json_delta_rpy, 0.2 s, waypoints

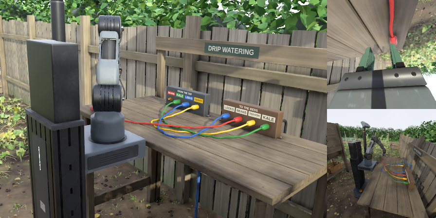R 302 417 83, 3 46 -89, -100 6 0, 41. Base. Camera -594 -1067 484, 65 72 -25, 75 -66 4

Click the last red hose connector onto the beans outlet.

{"arm": {"position": {"x": -25.1, "y": 41.9, "z": -11.5}, "rotation": {"roll": 0.6, "pitch": 0.0, "yaw": 6.0}}, "base": {"forward": 0.1, "left": 0.0, "turn_left": 0.0}}
